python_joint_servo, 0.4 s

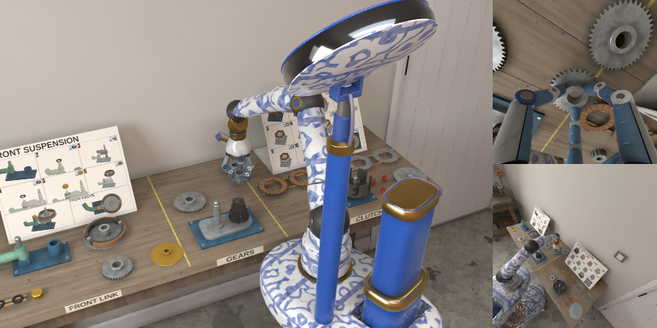R joints 38 42 36 86 -27 60 115, 569 -130 66, 1 -1 -100, -35 -94 0, 34, tips 0 -24 146, 21 12 146, -22 14 146. Torso joints 478. Base. Camera -603 923 1162, 61 -56 -56, -69 -72 -2
arm.servo_j([0.657, 0.728, 0.620, 1.509, -0.470, 1.043, 2.006])
arm.gripper.move(0.034)
arm.move_thumb(0.000, -0.024, 0.146)
arm.move_index(0.021, 0.012, 0.146)
arm.move_middle(-0.022, 0.014, 0.146)
torso.move(0.478)
base.move(0.000, 0.000, 0.000)

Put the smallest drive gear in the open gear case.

arm.servo_j([0.682, 0.525, 0.724, 1.598, -0.380, 1.148, 2.047])
arm.gripper.move(0.019)
arm.move_thumb(0.000, 0.006, 0.129)
arm.move_index(-0.015, -0.009, 0.119)
arm.move_middle(0.014, -0.008, 0.119)
torso.move(0.479)
